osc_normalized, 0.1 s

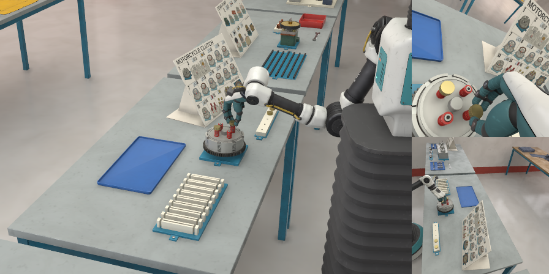R 487 -337 130, 0 1 -100, 64 -77 -1, 16, tips 15 30 124, 25 62 125, 5 61 125, -10 43 56, -22 42 51. Base. Camera 481 1543 1054, 5 -88 -47, -100 -6 1

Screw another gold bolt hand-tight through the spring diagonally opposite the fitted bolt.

[0.000, 0.000, 0.000, 0.001, 0.000, -0.311, 0.97, 0.000, 0.000, 0.000, 0.000, 0.000, 0.000, 0.000, 0.000, 0.000, 0.000, 0.000, 0.000, 0.000, 0.000, 0.000, 0.000, 0.000, 0.000]
